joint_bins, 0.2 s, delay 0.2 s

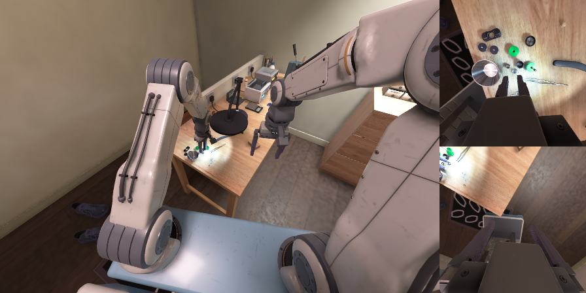R joints -15 9 122 0 49 15, 600 -101 990, 0 0 -100, 0 -100 0, 80. L joints -2 50 99 -11 28 69, 749 189 788, 6 9 -99, 84 -54 0, 19. Torso joints 680. Camera 237 10 1419, 65 11 -75, 16 -99 0

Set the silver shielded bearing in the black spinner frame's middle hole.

128 128 128 128 128 128 255 128 129 127 128 128 128 60 128
